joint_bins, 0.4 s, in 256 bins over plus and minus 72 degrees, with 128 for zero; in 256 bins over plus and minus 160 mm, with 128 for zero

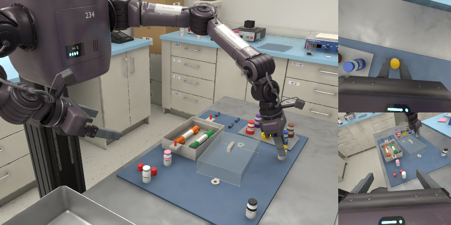R joints -20 59 24 137 -67 20 -121, 352 -143 1072, 19 84 -51, 95 -28 -11, 110. L joints 89 33 -117 60 -47 -2 -52, 694 297 891, 39 5 -92, 12 -99 0, 23. Torso joints 778. Base. Camera 868 -600 1420, -52 74 -43, 82 57 0

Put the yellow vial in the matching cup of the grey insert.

128 128 128 128 128 128 128 255 136 135 129 140 116 121 148 44 127 128 128 128
